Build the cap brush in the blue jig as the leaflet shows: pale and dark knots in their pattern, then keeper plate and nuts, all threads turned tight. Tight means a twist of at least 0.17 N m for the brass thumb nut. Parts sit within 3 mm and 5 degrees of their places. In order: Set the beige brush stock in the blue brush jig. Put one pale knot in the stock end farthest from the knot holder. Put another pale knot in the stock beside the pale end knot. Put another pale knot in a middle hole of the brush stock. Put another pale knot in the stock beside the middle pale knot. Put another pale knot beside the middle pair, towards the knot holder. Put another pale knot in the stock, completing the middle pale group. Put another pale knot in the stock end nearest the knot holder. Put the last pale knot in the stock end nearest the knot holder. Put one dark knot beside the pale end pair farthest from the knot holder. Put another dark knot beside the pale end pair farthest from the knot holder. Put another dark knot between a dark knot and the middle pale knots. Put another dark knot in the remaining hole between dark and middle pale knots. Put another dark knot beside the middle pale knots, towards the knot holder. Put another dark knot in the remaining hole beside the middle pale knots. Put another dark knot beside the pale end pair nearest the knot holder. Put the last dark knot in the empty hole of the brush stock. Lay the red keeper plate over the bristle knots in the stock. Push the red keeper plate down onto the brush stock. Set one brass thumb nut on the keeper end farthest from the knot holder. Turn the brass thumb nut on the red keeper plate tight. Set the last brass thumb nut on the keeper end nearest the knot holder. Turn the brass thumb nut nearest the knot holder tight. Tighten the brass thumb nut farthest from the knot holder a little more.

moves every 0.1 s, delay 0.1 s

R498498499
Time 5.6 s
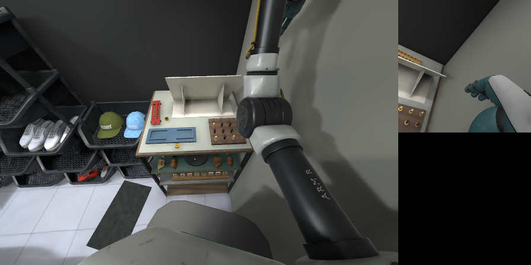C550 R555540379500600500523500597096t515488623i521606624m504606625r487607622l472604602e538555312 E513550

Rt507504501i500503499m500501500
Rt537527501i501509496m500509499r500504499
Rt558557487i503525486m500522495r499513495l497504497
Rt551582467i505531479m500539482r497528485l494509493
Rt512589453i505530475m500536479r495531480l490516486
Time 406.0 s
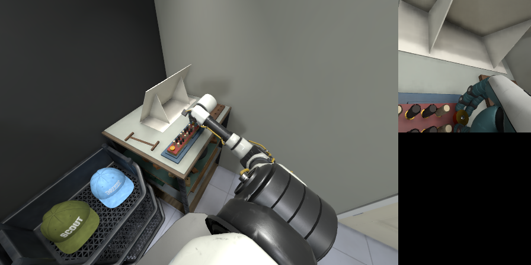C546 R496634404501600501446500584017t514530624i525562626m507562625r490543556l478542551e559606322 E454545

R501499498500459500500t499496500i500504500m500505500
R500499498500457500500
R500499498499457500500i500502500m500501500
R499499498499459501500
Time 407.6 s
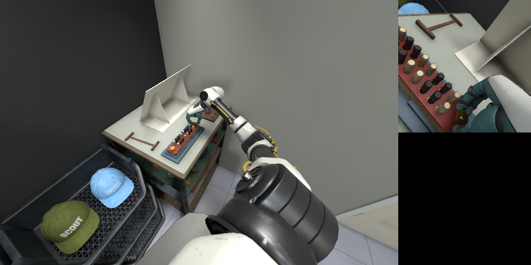C546 R496634404500600500402500520019t515529625i524563626m507562626r490540566l479539560e558597330 E454545

Rt504530488i497483494m499487493r500500497
R501499498500501500500t503525491i497486496m499489495l501500497
Rt503523492r500500497
R501498498501501500500r500500497l501501497
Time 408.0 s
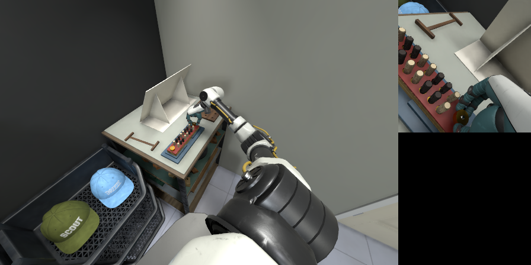C546 R496634404500600500402500521015t514532624i524562626m506561625r490540563l479539557e557597330 E454545

R501499498501502500500t503524491i498486495r500500497
R501499498501508500500
R501499498500514500500t504525491m500489495r500500497l500500498
R500499498500517500500t504525490i497486495l500500498
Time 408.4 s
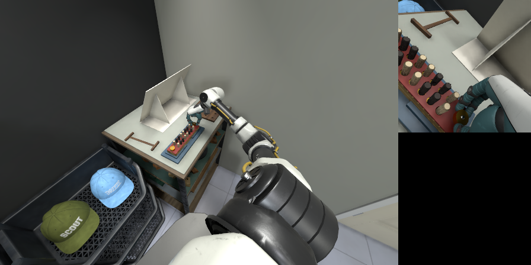C546 R496634403500600501404500527015t514532624i525561626m506561625r490540560l479540555e559597329 E454545

R500499498500518500500t505526490m500488495r500501497l500500498
R501498498501518500500t507529488i496484494m500487494l500501498
R501498498501517500500t508531486i496483493m499485493
R501499499500511500500r499501499
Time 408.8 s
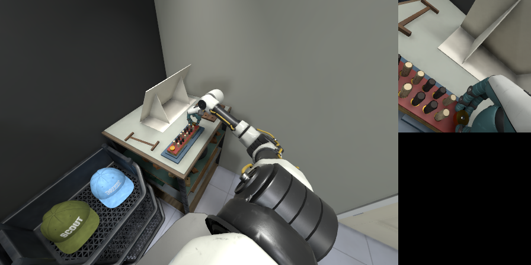C546 R496634403500600500414500552014t510532624i525561626m507562625r491541557l479541552e563599326 E454545

R501499499500505500500t510531487l500501499
Rt511530487r499501499
hold
Rt512531487r500502499
R501498498500504500500
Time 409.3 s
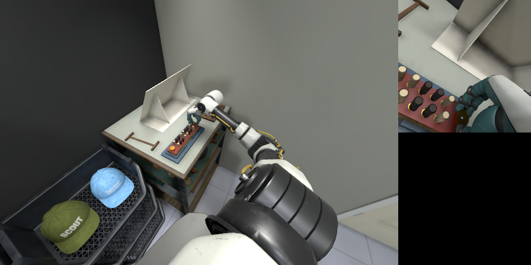C546 R496634404500600500417500555014t510532624i525561625m505561625r490542556l478542551e563599326 E454545

R501498498500510500500
R500499498500515499500
R500499498501516499500t513531486i495482493
R500498498501513500500
